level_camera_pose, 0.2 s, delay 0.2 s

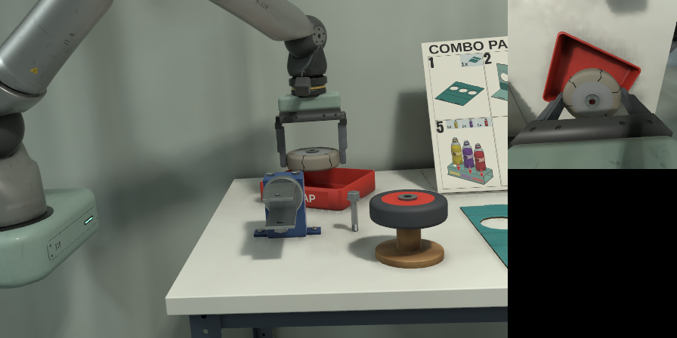R 92 231 1097, 0 100 0, -99 0 11, 99. Camera 304, -2 22 98, 100 8 0
R523558524500600500401500511099

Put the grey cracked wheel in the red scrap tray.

R524565522500600500401500511089
